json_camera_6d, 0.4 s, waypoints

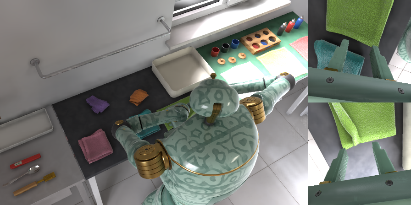R 301 -1 1693, -24 27 93, -43 -89 15, 44. L 84 95 1602, -20 23 95, 42 90 -13, 39. Base. Camera 1451, 6 -56 -83
{"right": {"position": [0.301, -0.001, 1.693], "rotation": [-0.872, 0.365, -0.325, -0.429, -0.891, 0.149], "gripper": 0.044}, "left": {"position": [0.084, 0.095, 1.602], "rotation": [0.886, -0.372, 0.276, 0.417, 0.900, -0.128], "gripper": 0.039}, "base": [0.000, 0.000, 0.000]}

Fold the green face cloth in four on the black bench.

{"right": {"position": [0.290, 0.016, 1.725], "rotation": [-0.877, 0.366, -0.312, -0.478, -0.728, 0.491], "gripper": 0.044}, "left": {"position": [0.084, 0.095, 1.602], "rotation": [0.886, -0.372, 0.276, 0.417, 0.900, -0.128], "gripper": 0.039}, "base": [0.000, 0.000, 0.000]}
